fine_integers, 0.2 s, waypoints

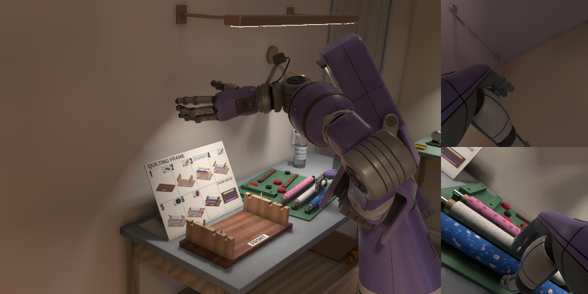R 273 -600 42, 34 -5 -94, 93 -13 34, 38, tips 15 20 124, 21 74 126, 4 74 126, -13 74 121. L 407 301 589, 96 -27 -1, -26 -93 28, 96, tips 15 12 123, 21 -106 124, 4 -106 125, -13 -107 122. Base. Camera -84 1256 805, 39 -87 -30, -90 -42 4
27281,-60032,4160,21591,18735,3243,3849,1467,2004,12447,2129,7352,12579,366,7353,12582,-1269,7389,12121,40737,30107,58947,19904,78,19055,9600,1504,1197,12309,2111,-10565,12424,395,-10618,12530,-1256,-10690,12154,0,0,0

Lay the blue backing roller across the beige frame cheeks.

27280,-60033,3360,21596,18731,3234,3853,1480,1983,12449,2127,7356,12577,369,7358,12579,-1266,7394,12118,40696,30095,59014,19900,71,19050,9600,1502,1196,12309,2112,-10563,12425,394,-10616,12531,-1257,-10692,12154,-28,-39,-3
